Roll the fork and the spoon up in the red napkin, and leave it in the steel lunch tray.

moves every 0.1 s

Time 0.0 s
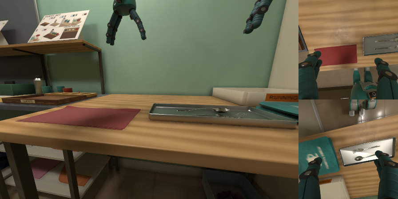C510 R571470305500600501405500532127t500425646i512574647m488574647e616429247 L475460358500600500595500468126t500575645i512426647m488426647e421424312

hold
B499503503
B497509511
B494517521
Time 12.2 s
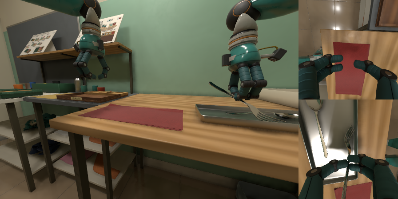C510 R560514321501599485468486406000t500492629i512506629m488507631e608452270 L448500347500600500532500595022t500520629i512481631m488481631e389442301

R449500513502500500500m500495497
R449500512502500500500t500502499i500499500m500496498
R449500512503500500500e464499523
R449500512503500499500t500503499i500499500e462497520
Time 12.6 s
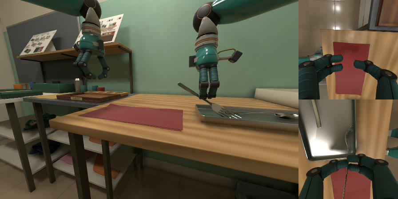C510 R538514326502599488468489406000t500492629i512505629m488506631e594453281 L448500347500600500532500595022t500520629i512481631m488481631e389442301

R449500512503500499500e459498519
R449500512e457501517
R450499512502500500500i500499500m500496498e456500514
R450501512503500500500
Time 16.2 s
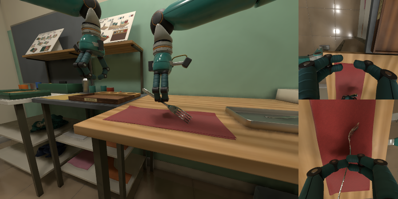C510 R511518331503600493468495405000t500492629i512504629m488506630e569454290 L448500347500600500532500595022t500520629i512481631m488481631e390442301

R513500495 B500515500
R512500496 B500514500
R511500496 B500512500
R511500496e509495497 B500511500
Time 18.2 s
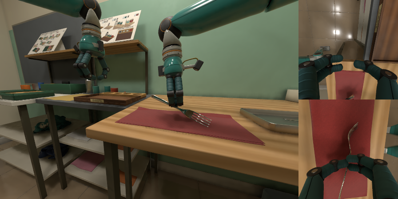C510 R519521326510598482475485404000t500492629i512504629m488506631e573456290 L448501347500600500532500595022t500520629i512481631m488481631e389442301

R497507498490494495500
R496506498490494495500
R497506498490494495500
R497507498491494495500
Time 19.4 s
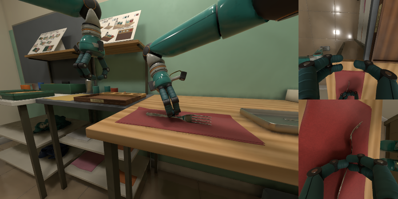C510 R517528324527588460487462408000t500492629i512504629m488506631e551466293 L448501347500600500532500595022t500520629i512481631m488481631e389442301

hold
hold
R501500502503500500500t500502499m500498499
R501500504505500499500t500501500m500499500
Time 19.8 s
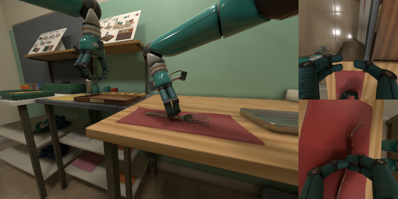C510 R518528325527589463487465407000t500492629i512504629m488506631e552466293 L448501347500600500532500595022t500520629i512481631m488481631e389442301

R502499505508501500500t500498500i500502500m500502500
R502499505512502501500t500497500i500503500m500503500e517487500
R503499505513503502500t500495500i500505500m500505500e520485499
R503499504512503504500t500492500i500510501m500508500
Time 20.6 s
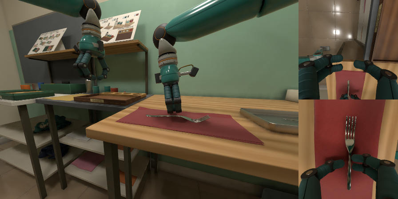C510 R519525329514599491477494403016t500483629i512515630m488516631e569457291 L448501347500600500532500595022t500520629i512481631m488481631e389442301

R502484499507507507500
R505481498505506505500
R506480498504504503500
R505480498503503503500
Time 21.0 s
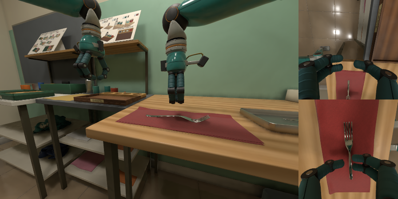C510 R521517328506600498470500405016t500483629i512516630m488516631e578453288 L448501347500600500532500595022t500520629i512481631m488481631e389442301

R503488499501502502500e506491496
R502496500
hold
hold
hold
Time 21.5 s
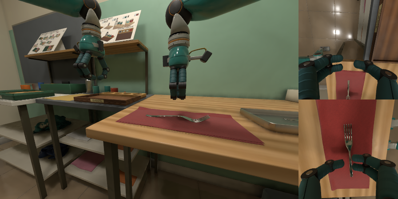C510 R521515328505600498468500405016t500483629i512516630m488516631e580450286 L448501347500600500532500595022t500520629i512481631m488481631e389442301

B500496500
B500491500
B500484500
B501478500
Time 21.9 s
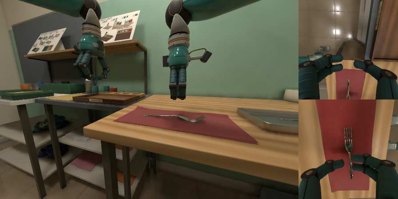C510 R521515328505600498468500405016t500483629i512516630m488516631e580450286 L448501347500600500532500595022t500520629i512481631m488481631e389442301

B501473501
B501469501
B500467501
B500466500
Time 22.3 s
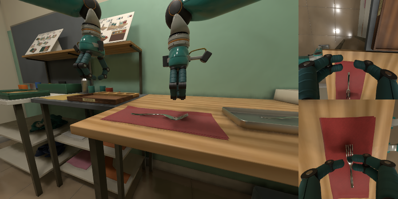C510 R521515328505600498468500405016t500483629i512516630m488516631e580450286 L448501347500600500532500595022t500520629i512481631m488481631e389442301

B501466500
B501468501
B501471501
B500475501
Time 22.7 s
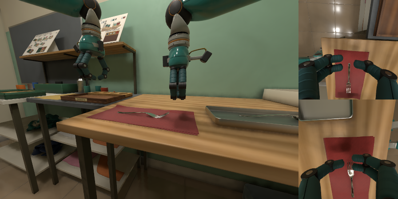C510 R521515328505600498468500405016t500483629i512516630m488516631e579450286 L448501347500600500532500595022t500520629i512481631m488481631e389442301

B500480500
B500485500
B501492500
hold
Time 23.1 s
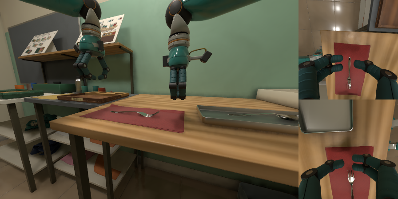C510 R521515328504600498468500405016t500483629i512516630m488516631e579450287 L448500347500600501532500595022t500520629i512481631m488481631e389442301

hold
hold
hold
hold
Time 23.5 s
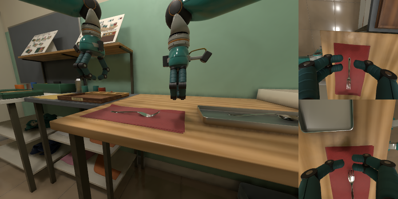C510 R521515328505600498468500405016t500483629i512516630m488516631e580450287 L448501347500600500532500595022t500520629i512481631m488481631e389442301

hold
hold
R521500500501500500500
R542500499502500499500
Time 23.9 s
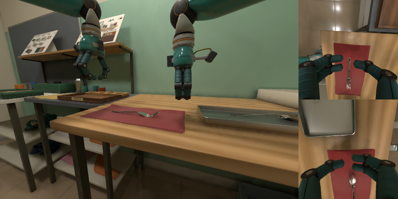C510 R528515328505600499468501405016t500483629i512516630m488516631e583450285 L448501347500600500532500595022t500520629i512481631m488481631e389442301

R551501499
R550500500502499499500e536498480
R550500500e533496479
R549500499502499499500
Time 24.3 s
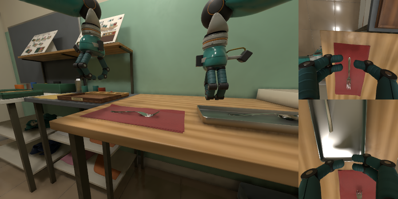C510 R549515328506600502469504405016t500483629i512516630m488516631e599450277 L448500347500600500532500595022t500520629i512481631m488481631e389442301

R549501499
R549501499502499499500
R549500500
R549500500502500499500e522499477
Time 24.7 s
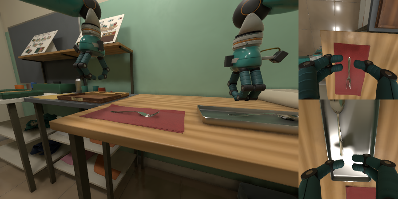C510 R571515328507600505470507405016t500483629i512516630m488516631e611451267 L448501347500600500532500595022t500520629i512481631m488481631e389442301

R549501499502500499500e521500476
R548500499502499499500e519501477
R541500500e514501482
R531500500502500499500
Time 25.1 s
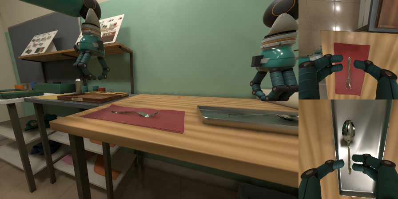C510 R590515328507599508471509405016t500483629i512516630m488516631e619451258 L448501347500600500532500595022t500520629i512481631m488481631e389442301

R517501500
R506500500
hold
hold
R503510500500501500500
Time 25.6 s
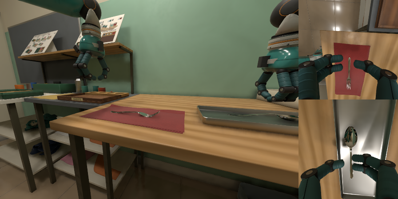C510 R593515328508599509471511405016t500483629i512516630m488516631e621452256 L448501347500600500532500595022t500520629i512481631m488481631e389442301

R505520500500502500500
R505524500500502500500
R502522500
R500517500
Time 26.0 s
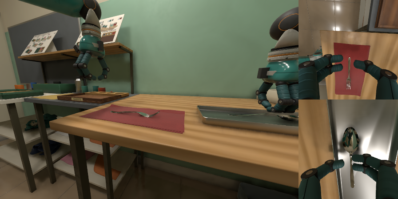C510 R595525328508599508469510406016t500483629i512516630m488516631e621456256 L448501347500600500532500595022t500520629i512481631m488481631e389442301

R500512499
R500506499
Ri500501502
Ri500502503
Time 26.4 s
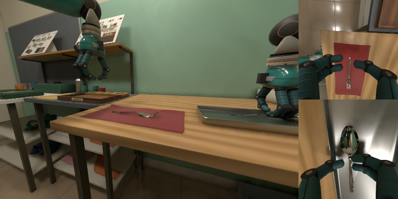C510 R595527328508599509469511406015t500483629i512514628m488516631e622457256 L448501347500600500532500595022t500520629i512481631m488481631e389442301

hold
Rt500505500i500499503m500495500
Ri500498503
Rt500505500i500497502m500495499
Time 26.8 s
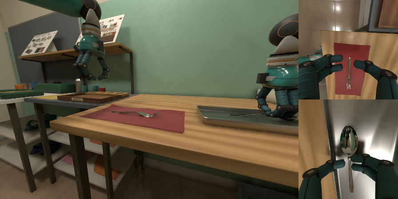C510 R595527328509599508469511406010t500486629i512512628m488513631e622457256 L448501347500600500532500595022t500520629i512481631m488481631e389442301

Rt500504500i500498502m500495499
Ri500498503m500495500
Rt500503500i500498502m500495500
Rt500504500i500498502m500495500
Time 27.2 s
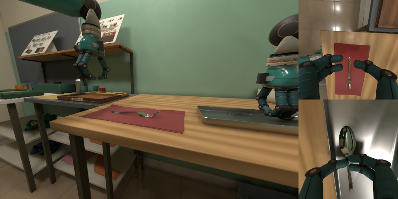C510 R595527328509599509469511406002t500489630i512508628m488508631e622457256 L448501347500600500532500595022t500520629i512481631m488481631e389442301

Rt500499500i500498502m500499500
Ri500498502
Rt500502498i500501501m500498499
Rt500505497i500501501m500497498
hold
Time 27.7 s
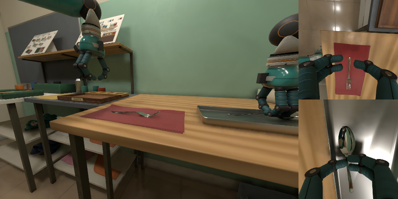C510 R595527328509599509469511406001t500489630i512506628m488507631e622457256 L448501347500600500532500595022t500520629i512481631m488481631e389442301

hold
Ri500500501
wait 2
R500502500t500502499m500498499
R499501501t500500501i500499500m500499500
R498500501t500498500i500502500m500502500
R496501501t500497500i500503500m500503500
R495501501t500495500i500505500m500505500
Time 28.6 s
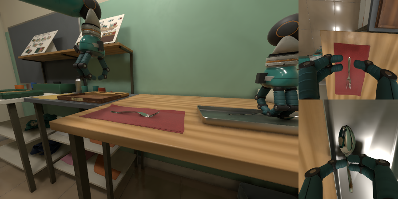C510 R594527328508599508469511406002t500488630i512507628m488507631e621457257 L448501347500600500532500595022t500520629i512481631m488481631e389442301

R496501501t500495500i500506501m500508500
R498500501500499500500i500506502
Ri500505502
R500501500
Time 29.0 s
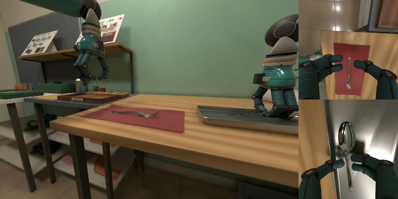C510 R593527328508599508470511405015t500483630i512514630m488515631e621457257 L448501347500600500532500595022t500520629i512481631m488481631e389442301

hold
R500500500
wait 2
R499500498
R498500497500499500500
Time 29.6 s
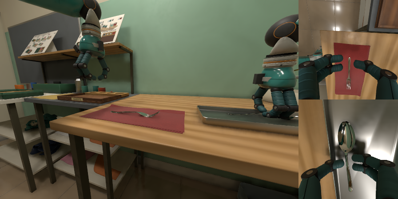C510 R592528328508599508470511405016t500483630i512515630m488516631e621457257 L448501347500600500532500595022t500520629i512481631m488481631e389442301

hold
R500500499500499500500
hold
R500500500
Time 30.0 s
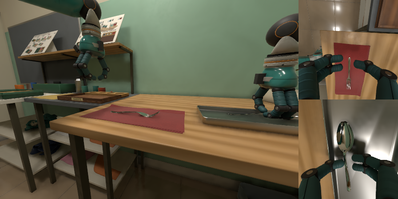C510 R592528327508599509471511405016t500483630i512515630m488516631e621457257 L448501347500600500532500595022t500520629i512481631m488481631e389442301

Rt500506500i500496501m500496500
Rm500495500
Rt500506500i500495500m500495500
Rt500504500i500494500m500495500
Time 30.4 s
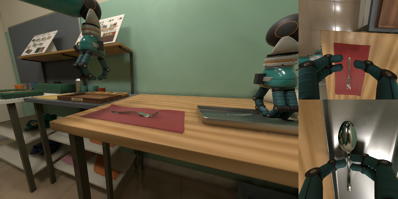C510 R592528327508599509471511405006t500489630i512511631m488511631e621457257 L448501347500600500532500595022t500520629i512481631m488481631e389442301

Rt500503500i500494500m500495500
Rt500504500i500495500m500495500
Rt500499499i500500499m500495499
Rt500501498i500498498m500499499
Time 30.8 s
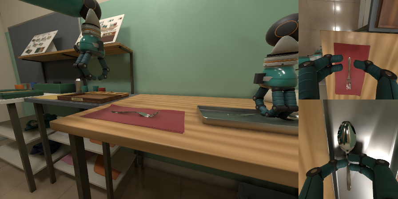C510 R592527327508599509471511405002t500489630i512508631m488507631e621457257 L448501347500600500532500595022t500520629i512481631m488481631e389442301

Rt500503497i500497498m500498498
hold
hold
hold
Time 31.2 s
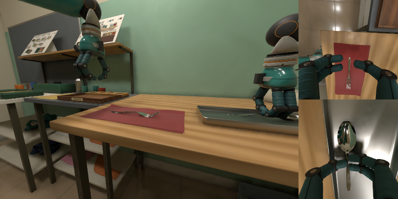C510 R592527327508599509471511405001t500490629i512508631m488507630e621457257 L448501347500600500532500595022t500520629i512481631m488481631e389442301

R500497500
R500494500e499493499
R500490500
R500487500
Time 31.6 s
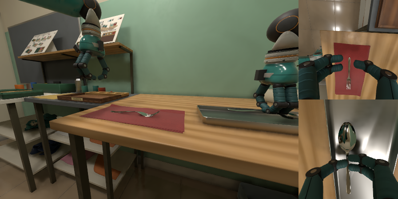C510 R592524327508599509471511405000t500490629i512508631m488507630e621455257 L448501347500600500532500595022t500520629i512481631m488481631e389442301

R500484501
R500483501
R500489500
hold
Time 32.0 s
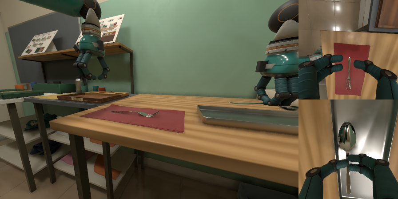C510 R592519327508599509471511405000t500490629i512508631m488507630e621453256 L448500347500600500532500595022t500520629i512481631m488481631e389442301

hold
hold
R494494501
R485488502
R470490504
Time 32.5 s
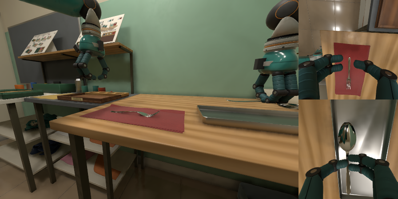C510 R589516328508599509471511405000t500490629i512508631m488507630e620452257 L448500347500600500532500595022t500520629i512481631m488481631e389442301

R457496504500501501500
R450499505e480496523
R449500506501500501500e478495523
R449500506501500501500e476498524
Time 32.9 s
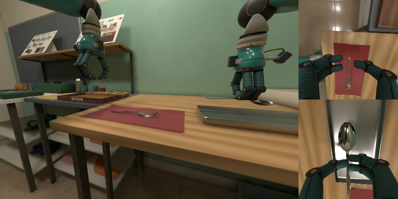C510 R569515330507599509470511405000t500490629i512508631m488507630e611451267 L448501347500600500532500595022t500520629i512481631m488481631e389442301

R450500505i500497498m500498499e474500524
R450499505501501501500e472498523
R450500505e469499523
R450500505501500501500e468499521
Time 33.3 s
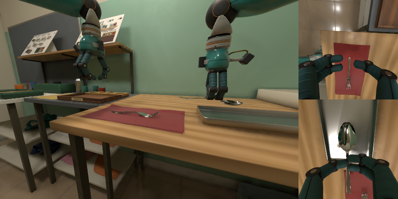C510 R547515332506599510469512406000t500490629i512507631m488507630e599450277 L448501347500600501532500595022t500520629i512481631m488481631e389442301

R450500505500500502500e467502520
R451499506e464501519
R450500506501501501500e462500517
R450501505e460500515
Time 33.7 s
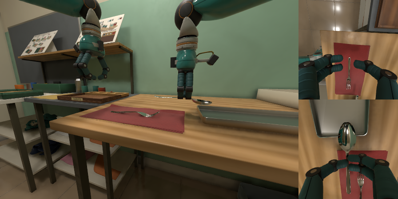C510 R525515334505599510468511406000t500490629i512507631m488507630e583451285 L448501347500600500532500595022t500520629i512481631m488481631e389442301

R450500505501500501500
R450502505501500501500
R450503505
R451505505
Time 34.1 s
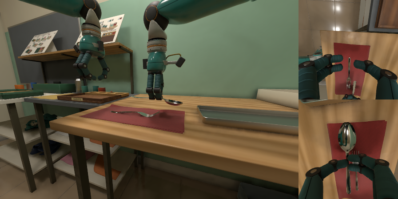C510 R503516336504599511468512406000t500490629i512507631m488507630e564453291 L448501347500600500532500595022t500520629i512481631m488481631e389442301

R453505505e454506503
R463504504e463504500
R475503503e474503499
R488502502
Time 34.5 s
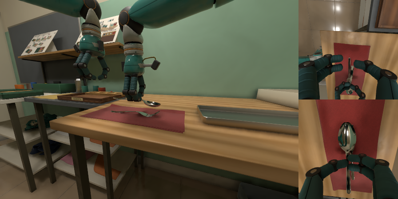C510 R487518338504599511468512406000t500490629i512507631m488507630e547455291 L448501347500600500532500595022t500520629i512481631m488481631e389442301

Rt500503499i500496498m500497499
hold
hold
R497507499500498498500
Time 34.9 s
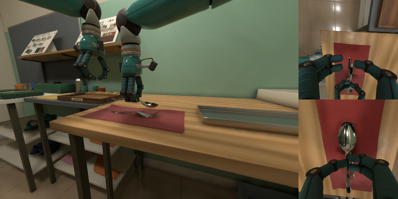C510 R486518338504599511468512406000t500490630i512507631m488507631e546455291 L448501347500600500532500595022t500520629i512481631m488481631e389442301

R494514499499497497500
R495516499499498498500
R498514500500499499500
R500512500
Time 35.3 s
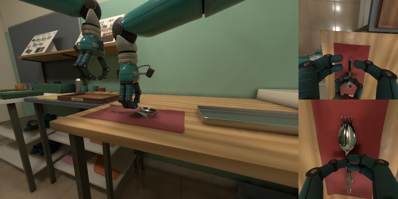C510 R484525338507599511471512405000t500490630i512507631m488507631e543459291 L448501347500600500532500595022t500520629i512481631m488481631e389442301

R500508500
R500504500
R500502500
hold
